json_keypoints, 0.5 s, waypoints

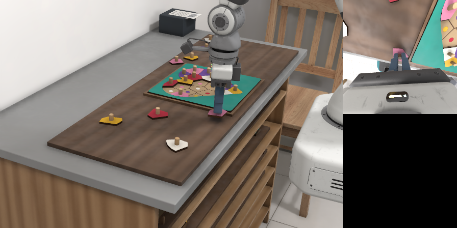R 389 -24 47, 1 0 -100, 30 -95 0, 9. Camera 41 1165 617, 33 -84 -44, -92 -39 4
{"arm": {"points": [388.2, -24.1, 166.5, 384.5, -10.3, 46.5, 393.3, -38.1, 46.6]}}

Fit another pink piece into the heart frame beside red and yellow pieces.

{"arm": {"points": [428.0, -89.0, 188.9, 423.9, -77.2, 68.8, 433.0, -102.5, 69.0]}}
